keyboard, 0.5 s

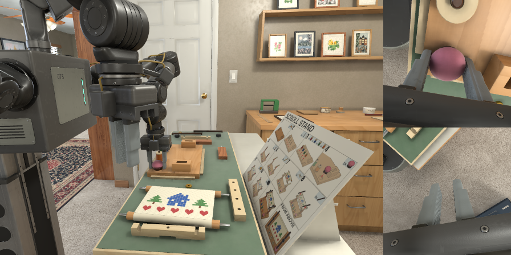R -111 135 336, -1 100 0, 82 0 -57, 18. L -138 346 772, 1 100 0, 100 -1 -8, 44. Base. Camera 399, 0 24 97, 100 1 0

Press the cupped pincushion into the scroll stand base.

L> f4 x10
